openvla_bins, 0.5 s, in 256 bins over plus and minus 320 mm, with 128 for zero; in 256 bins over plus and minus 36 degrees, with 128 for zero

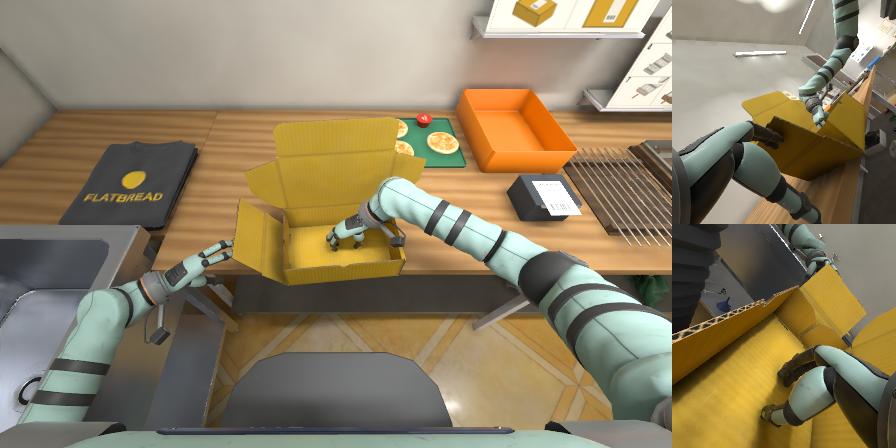R 26 56 679, -1 56 83, -100 3 -3, 37, tips 12 14 105, 18 66 106, 3 62 105. L -230 89 573, 56 3 83, -55 76 34, 81, tips 13 10 103, 18 -89 104, 3 -90 105. Base. Head 0 52. Camera 1426, 0 -57 -82

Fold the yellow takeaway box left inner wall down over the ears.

128 128 128 128 128 128 135 128 129 128 128 126 127 128 128 128 141 114 122 125 161 180 255 128 128 128 128 128 128 128 128 128 128 128 128 128 128
